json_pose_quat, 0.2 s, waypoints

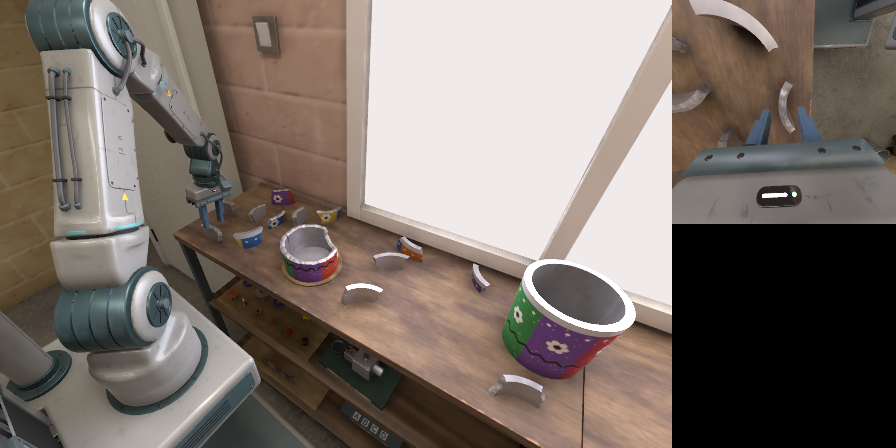R 376 295 66, -14 4 -99, -99 -6 14, 38. Camera 35 -432 579, 63 50 -60, 61 -80 -2
{"arm": {"position": [0.376, 0.295, 0.066], "rotation": [0.034, 0.724, -0.686, -0.063], "gripper": 0.038}}

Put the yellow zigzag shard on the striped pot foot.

{"arm": {"position": [0.376, 0.294, 0.065]}}
